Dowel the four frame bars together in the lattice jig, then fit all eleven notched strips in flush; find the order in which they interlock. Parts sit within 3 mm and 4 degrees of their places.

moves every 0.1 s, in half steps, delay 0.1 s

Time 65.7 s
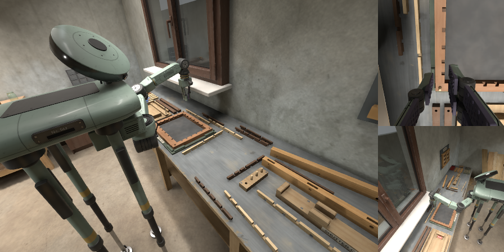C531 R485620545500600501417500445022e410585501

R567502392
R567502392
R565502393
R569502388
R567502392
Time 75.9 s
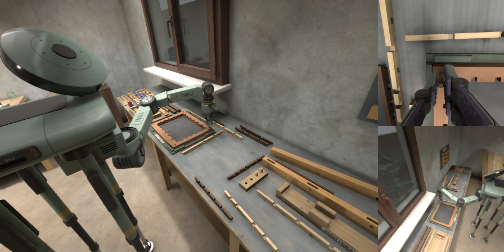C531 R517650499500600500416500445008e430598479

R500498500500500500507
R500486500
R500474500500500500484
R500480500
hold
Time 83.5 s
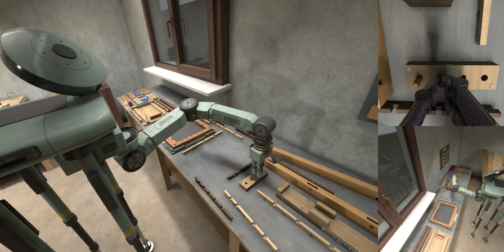C531 R562655391500600500416500445008e490594445

R495412503
R487400513
R459422540
R429458568
R416486581
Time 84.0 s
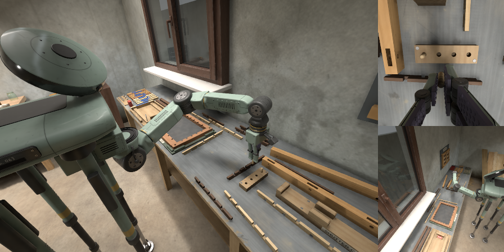C531 R554635399501600500416501445008e480584451

R411498584
R409502585
R409502585
R411502584
R410502587
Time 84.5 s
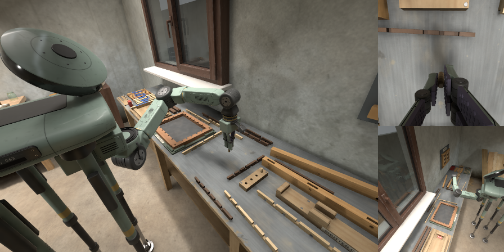C531 R530635422501600500416501445008e453584469

R409502585
R408502586
R409502585
R413502583
R409502585
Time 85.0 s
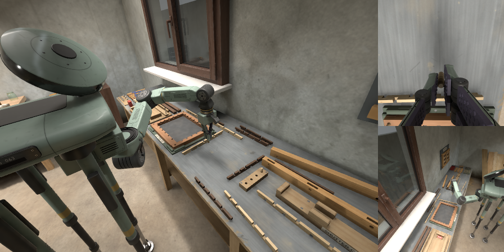C531 R506635444501600500416501445008e423589477

R409502585
R410502587e388506487
R412502586e391494476
R413500583e401504475
R413500583e410500469
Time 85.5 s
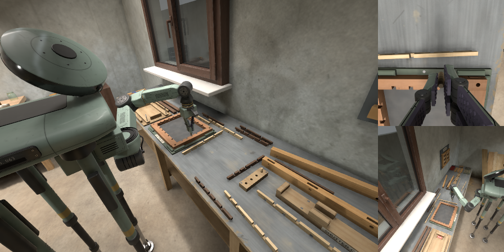C531 R482635467500600500416500445008e393592474

R411500584e414488462
R413500583e426498464
R411500584e436514469
R411502584e443500465
R413500583e449482461
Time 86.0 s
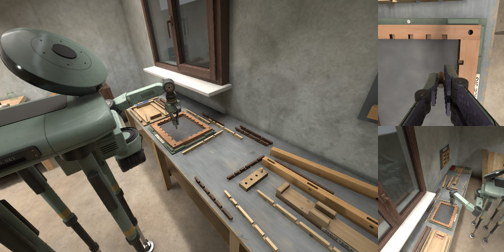C531 R458635490500600499416500445008e373592464

R413498583e459492469
R412500586e467508478
R414502585
R411500584
R413500583
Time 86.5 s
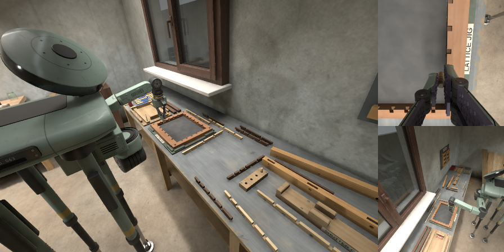C531 R434635513500600499416500445008e364593458

R413500583
R416504584
R425526573
R444550557
R469558534
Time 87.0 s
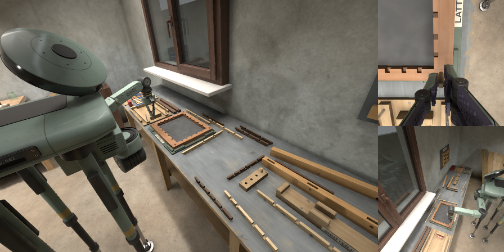C531 R412640533500600499416500445008e364598459

R493550511
R503530501
hold
R502500499
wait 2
R500504500
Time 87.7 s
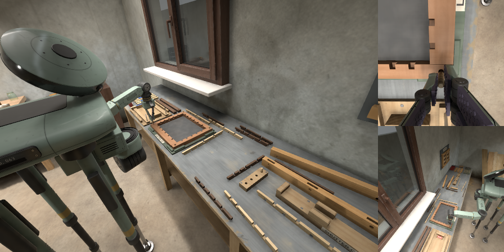C531 R411647534500600500416500445008e363601459

R499508498
R499512498
R500510500
R500510500
R500508500
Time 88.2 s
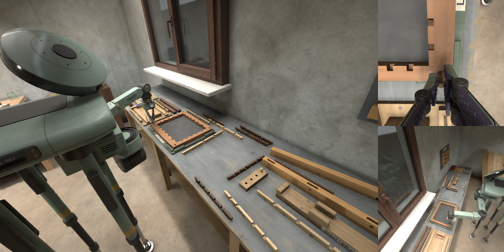C531 R411649534500600500416500445008e363602459

R500506500
hold
hold
R500502500500500500510
R500498500500500500507
R500486500
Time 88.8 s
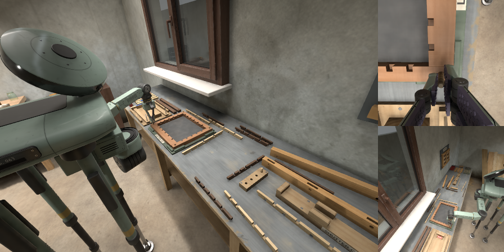C531 R411650534500600500416500445011e362602459

R500474500500500500486
R500480500
hold
hold
hold
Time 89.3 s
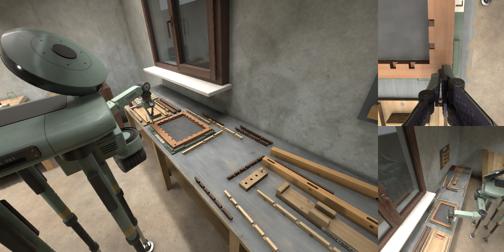C531 R411646534500600500416500445000e363600459

R500510500
R500518500
R500522500
R500528500
R500536500
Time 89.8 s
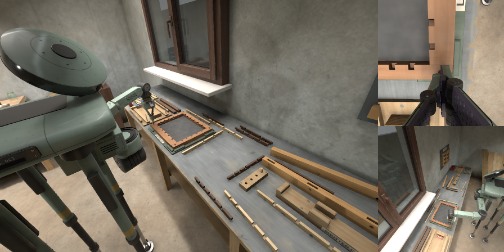C531 R411648534500600501416500445000e363602459

R500540500
R500546500
R498548501
R497546499
R499542498
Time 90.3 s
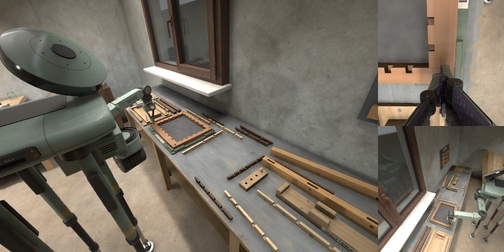C531 R411653534500600502416501445000e362604459

R500538500
R500536500
R500538500
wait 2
R500510500
R505482497496500500516
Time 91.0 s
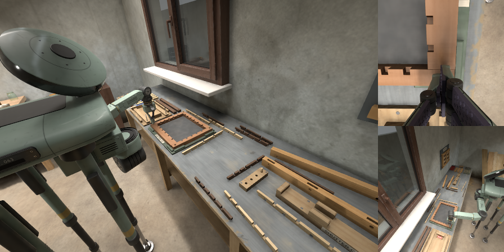C531 R411654534499600502416501445000e362604459

R525452480497500499500
R548430456
R569452438
R585484425
R592500421
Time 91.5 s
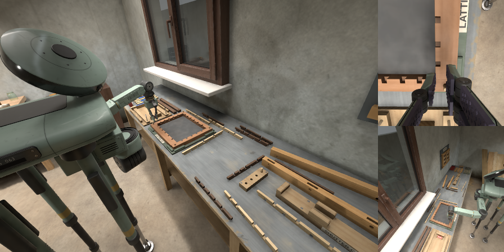C531 R423643524500600501416500445022e363598458

R594500420
R594500420
R593502418
R594502417
R594500420
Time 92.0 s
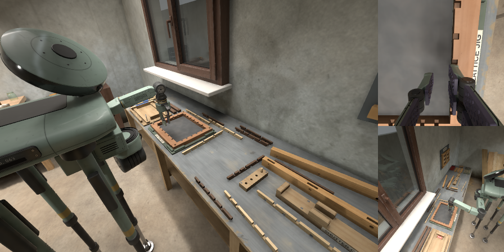C531 R448643502499600501416500445022e369595462

R594500420
R592500421
R591500419
R593502418
R594502420
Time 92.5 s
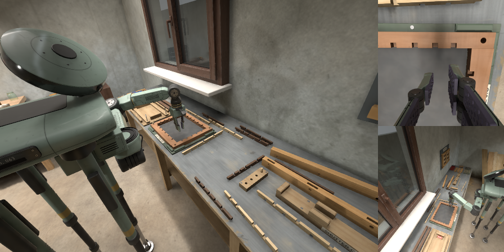C531 R473643480499600501417500445022e386590471

R592500421
R593500418
R592500421
R594500420
R592500421
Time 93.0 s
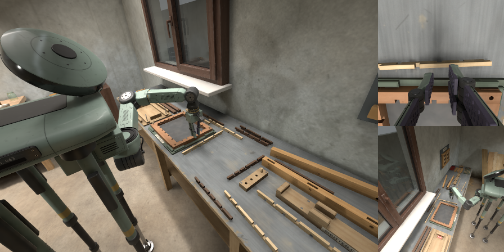C531 R498643458499600501416500445022e413585476

R593500418e614508504
R593500418e618520499
R592502421e615510487
R594500420
R592500421
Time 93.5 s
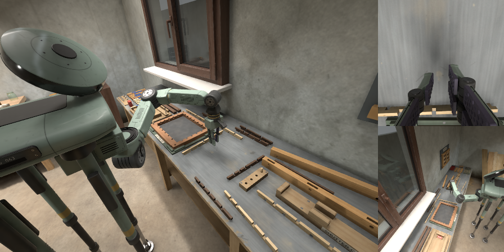C531 R523643436499600500416499445022e445586473

R593500418
R594500420
R592500421
R594500420
R592500421
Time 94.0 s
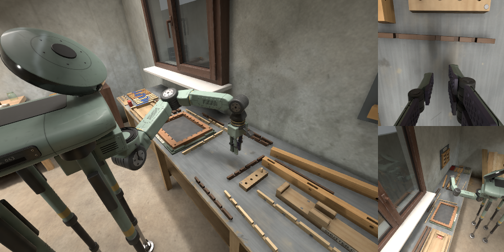C531 R548643414499600500417499445022e474586458

R588504426
R582510432
R561522450
R534530472
R515520493
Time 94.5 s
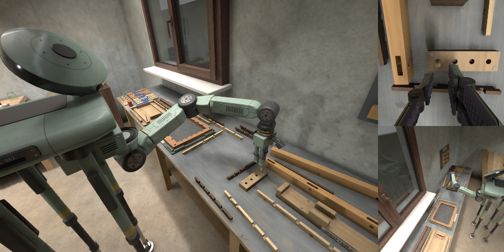C531 R568646396499600500416499445022e491590441

R504508500
hold
hold
R501514502
R501530502
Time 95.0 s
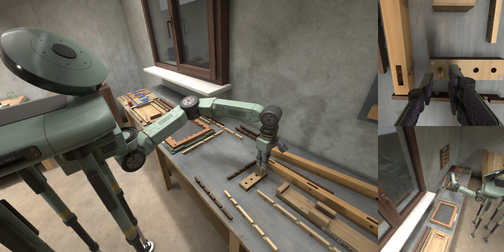C531 R569648396500600500416500445022e492591441

R500536500
R500532500
R500524500
R500518500
hold
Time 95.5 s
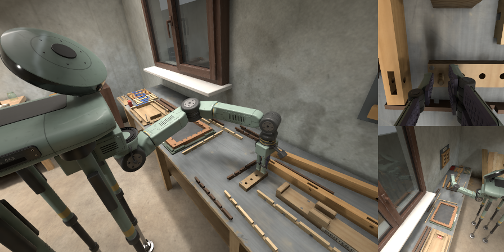C531 R570657396500600500416500445022e492595442

hold
R501500502499500498478
hold
R500500500
hold
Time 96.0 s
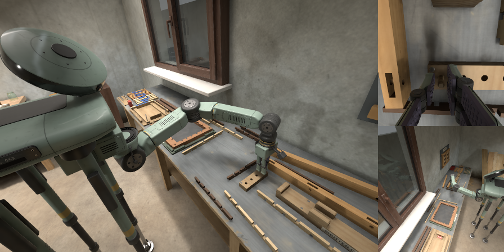C531 R570657396500600500416500445011e492595443

hold
hold
hold
hold
hold
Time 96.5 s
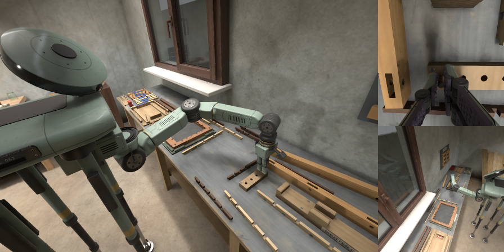C531 R570657396500600500416500445008e492595443

hold
R500474500
R498444501
R495412503
R485398510
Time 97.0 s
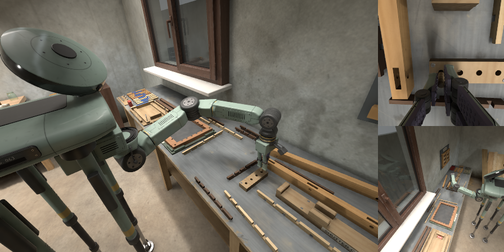C531 R569646396501600500416500445008e491590442

R452420528
R418458549
R401486560
R395498561
R395502561
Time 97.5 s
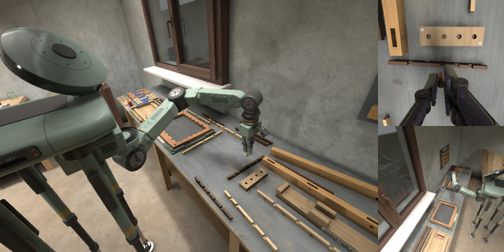C531 R548635409502600500416501445008e472582457

R395502561
R395502561
R393504563
R393504563
R396502560
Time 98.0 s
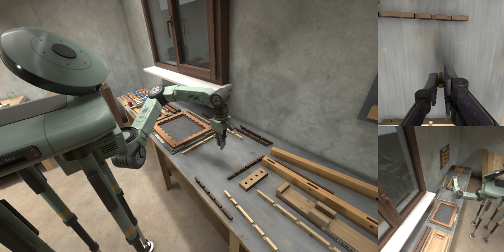C531 R520635425501600500416501445008e442582472

R395500561
R391502564
R393502563
R395502561
R396502560
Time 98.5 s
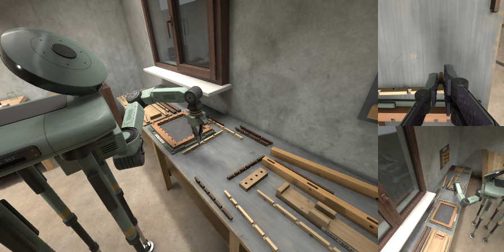C531 R492635442501600500416501445008e408588476

R396502563e378530479
R394502564e370506459
R398506559e379506451
R408526553e394508448
R429550542e419510454
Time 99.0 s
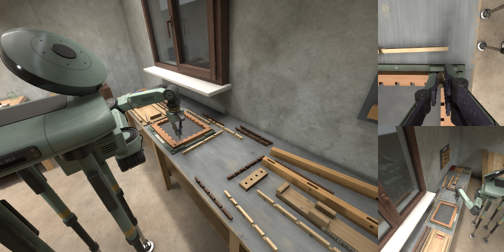C531 R465637458501600500416501445008e376593466

R458558524e452516473
R486548509e484518493
R500528500e501510502
hold
hold
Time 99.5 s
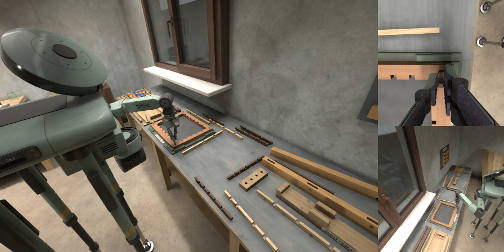C531 R459647461500600500416500445008e369596463

R500498500500500500500
R500500500
R500504500
R500506500
R500508500
R500510500
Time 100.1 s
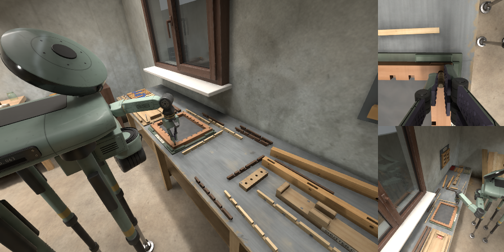C531 R459648461500600500416500445008e369596463

R500510500
R500510500
hold
hold
R500502500500500500510
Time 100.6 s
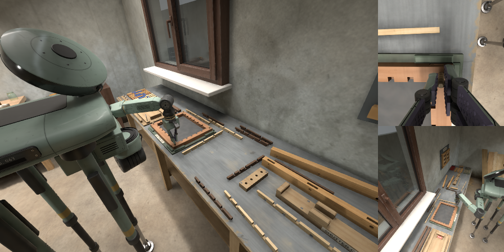C531 R459650461500600500416500445008e369597463

R500498500500500500507
R500486500
R500476500
R500482500
hold
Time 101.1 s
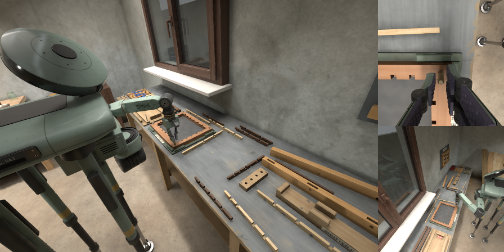C531 R459646461500600500416500445015e369595463

hold
R501500502500500500484
hold
hold
hold
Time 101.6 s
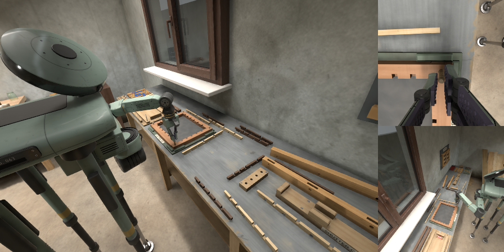C531 R459646461500600500416500445002e369595463

hold
hold
R500502500
R500510500
R500518500
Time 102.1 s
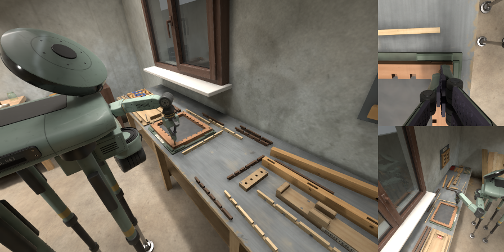C531 R459647461500600500416500445000e369596463

R500524500
R499532498
R499536498
R499538498
R499538498
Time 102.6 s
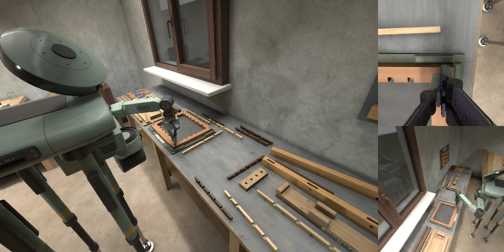C531 R459651461500600501417501445000e369598463

R500540500
R500532500
R500528500
R500530500
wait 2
R499502498
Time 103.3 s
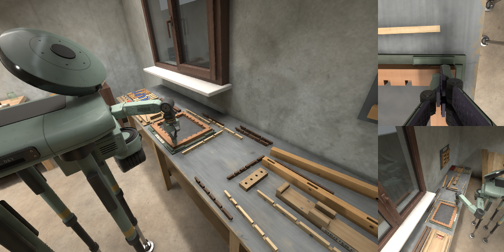C531 R459654461500600501416501445000e369599463

R503474493497500499515
R518446468
R532436435
R546460407
R553488393498502501500
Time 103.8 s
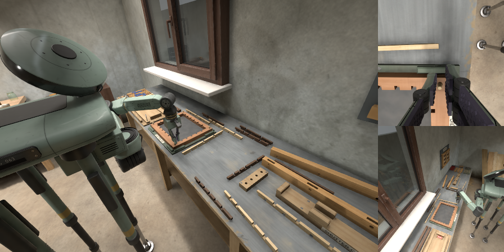C531 R466643449501600501416501445020e377590466

R556500389
R558500386e619476539
R556500387e636496540
R556502387e650502531
R555502388e660506518
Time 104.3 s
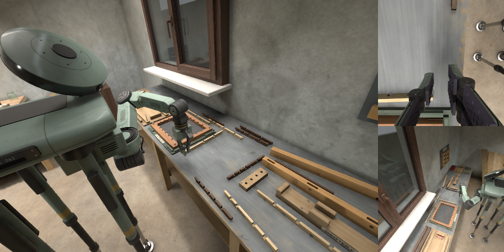C531 R481643419500600501416500446021e410584475

R558500386500502500500e665494500
R557500388e666500483
R556500389e661508467
R557500384497502499500e662518453
R556506389e640506438
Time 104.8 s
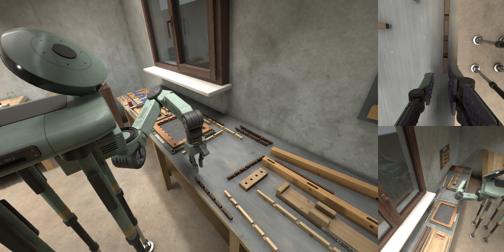C531 R496643389499600501415500447021e455584468

R552524399e617498434
R541544418e589502439
R524552452
R509548485
R503530501
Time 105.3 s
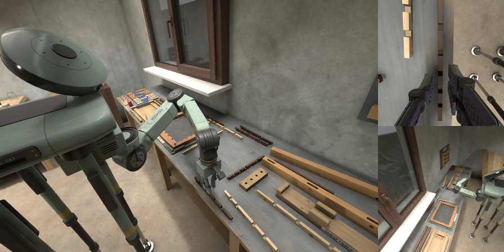C531 R505653371499600501415500447021e476586456

hold
hold
hold
R500518500
R500534500
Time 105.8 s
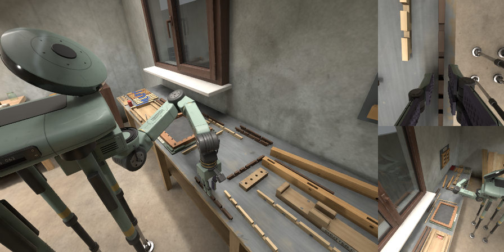C531 R505656371500600500415500447021e476587456

R500538500
R500534500
R500526500
R500516500
R500508500
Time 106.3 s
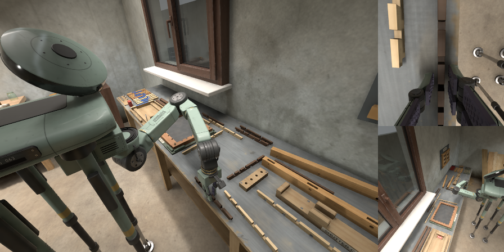C531 R505664371500600500415500447021e478590456

hold
hold
R500500500500500500479
hold
hold
hold
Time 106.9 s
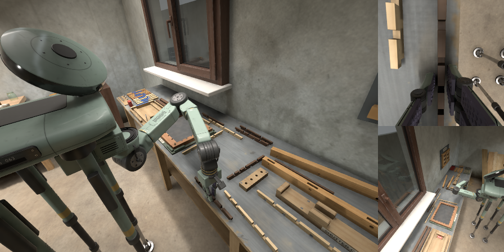C531 R505664371500600500415500447010e478591456

hold
hold
hold
hold
hold
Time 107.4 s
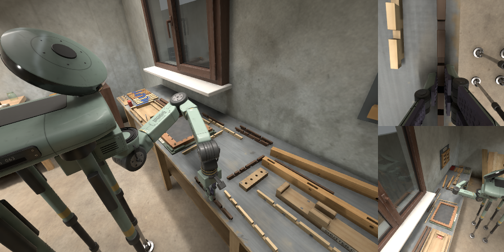C531 R505664371500600500415500447009e478591456

hold
R500474500
R500444500
R499412503
R496398512500498500500e479482508
R487416546500488500500e460510534
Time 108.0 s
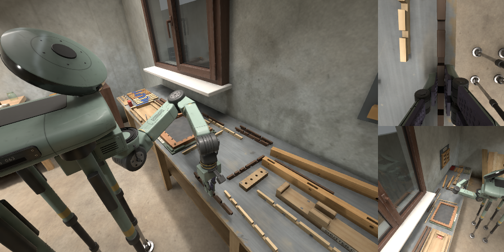C531 R505650371500600500415500447009e474585457

R477452583500476500500e427518557
R470478606501468502500
R465492614501466502500e376502562
R465500617501466502500e366504553
R464502615501466502500
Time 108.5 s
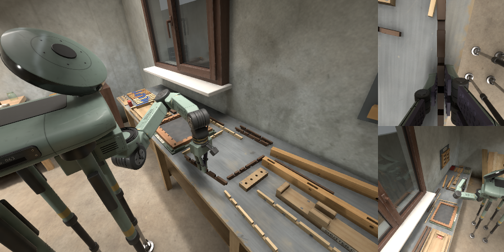C531 R497640396501600499431500428009e446589473

R465502617503466501500
R468500615503466501500
R466500616501466502500
R466500616500466500500
R465500617502466499500e389506489
